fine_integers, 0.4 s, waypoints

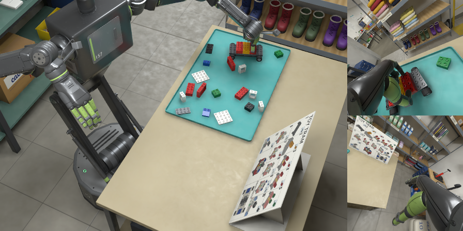R 367 -327 1262, 0 0 -100, 100 0 0, 96, tips 15 -12 123, 21 106 124, 4 106 125, -13 107 122, -28 104 102. L 391 629 878, 0 2 -100, 55 -84 -1, 30, tips 15 -15 112, 15 -76 114, 6 -44 63, -10 -42 56, -22 -42 51. Base. Camera 1168 -772 2323, -43 45 -78, 75 66 -3
36670,-32710,126205,-22221,-22186,-28,9600,1494,-1202,12307,2112,10563,12425,394,10632,12533,-1255,10667,12163,-2815,10435,10223,39058,62922,87779,-29969,-8956,-128,2956,1529,-1543,11219,1532,-7562,11364,628,-4434,6319,-968,-4172,5614,-2198,-4191,5076,0,0,0

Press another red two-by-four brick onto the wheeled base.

36846,-32628,126201,-22209,-22171,-18,9600,1492,-1200,12307,2112,10562,12425,393,10631,12533,-1256,10666,12164,-2816,10434,10224,39136,62809,88114,-30012,-8913,-45,3772,1456,-981,11453,1521,-8349,11709,629,-4385,6715,-973,-4121,5960,-2131,-4092,5373,-2,21,-3
